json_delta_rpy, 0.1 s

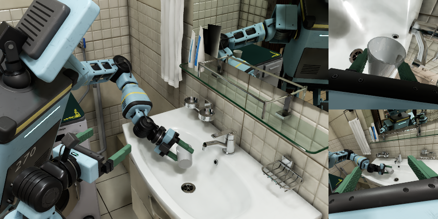R 398 -76 1183, 26 96 -7, 96 -26 -3, 110. L 503 372 817, 85 2 -53, 53 1 85, 63. Camera 718 -657 1656, -25 82 -51, 96 28 0

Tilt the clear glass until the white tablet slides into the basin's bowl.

{"left": {"position": {"x": 0.5, "y": -2.4, "z": -8.2}, "rotation": {"roll": -4.8, "pitch": 0.9, "yaw": 1.0}, "grip": 0.51}}
